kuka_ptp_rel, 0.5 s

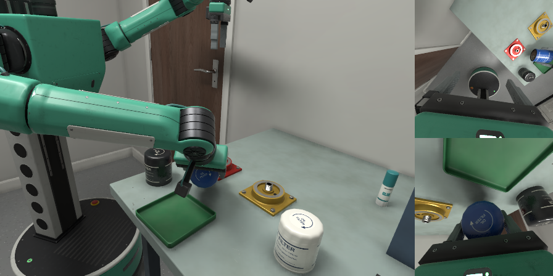R joints 87 42 -99 69 -48 68 -81, 703 -224 69, -7 63 -77, -99 -11 0, 75. L joints 121 24 -102 77 117 -97 52, 638 118 357, 0 0 -100, 0 -100 0, 110. Torso joints 586. Camera 849 -747 396, -25 89 -40, 96 28 3

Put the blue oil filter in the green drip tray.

R: PTP_REL {A1 11.28, A2 -1.14, A3 -9.30, A4 7.11, A5 -14.53, A6 2.81, A7 13.24}
R: GRIP(64.8)
L: PTP_REL {A1 -0.08, A2 0.03, A3 -0.03, A4 0.13, A5 -0.06, A6 0.12, A7 0.06}
SET_torso({t1 1.3})
